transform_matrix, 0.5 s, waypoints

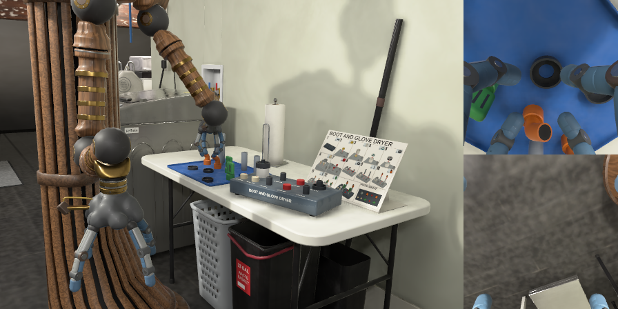R 301 -600 92, 0 0 -100, 42 91 0, 195, tips 0 -110 179, 109 0 179, 0 109 179, -109 0 179. L 227 649 110, 0 -1 -100, -74 -67 1, 66, tips 0 43 179, 43 0 179, 0 -43 179, -43 0 179. Base. Camera 720 -1440 547, -17 96 -20, 98 18 2
right matrix: -0.907 0.421 0.001 0.301 0.421 0.907 0.002 -0.600 0.000 0.002 -1.000 0.092; gripper: 0.195; thumb: 0.000 -0.110 0.179; index: 0.109 0.000 0.179; middle: 0.000 0.109 0.179; ring: -0.109 0.000 0.179
left matrix: 0.668 -0.744 -0.003 0.227 -0.744 -0.668 -0.006 0.649 0.003 0.006 -1.000 0.110; gripper: 0.066; thumb: 0.000 0.043 0.179; index: 0.043 0.000 0.179; middle: 0.000 -0.043 0.179; ring: -0.043 0.000 0.179
base: 0.000 0.000 0.000

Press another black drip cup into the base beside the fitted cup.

right matrix: -0.907 0.421 0.000 0.301 0.421 0.907 0.002 -0.600 0.001 0.002 -1.000 0.092
left matrix: 0.668 -0.744 -0.002 0.217 -0.744 -0.668 0.003 0.657 -0.004 0.000 -1.000 0.068; index: 0.042 0.000 0.178; middle: 0.000 -0.043 0.178; ring: -0.043 0.000 0.178
